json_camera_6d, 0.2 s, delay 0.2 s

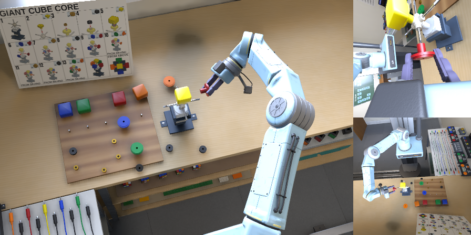R 108 -86 1300, -67 74 12, -23 -35 91, 40. Base. Camera 1336, 6 -40 -92
{"arm": {"position": [0.108, -0.086, 1.300], "rotation": [-0.709, -0.581, -0.400, -0.227, -0.349, 0.909], "gripper": 0.040}, "base": [0.000, 0.000, 0.000]}

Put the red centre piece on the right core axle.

{"arm": {"position": [0.110, -0.071, 1.307], "rotation": [-0.709, -0.581, -0.399, -0.226, -0.349, 0.909], "gripper": 0.029}, "base": [0.000, 0.000, 0.000]}
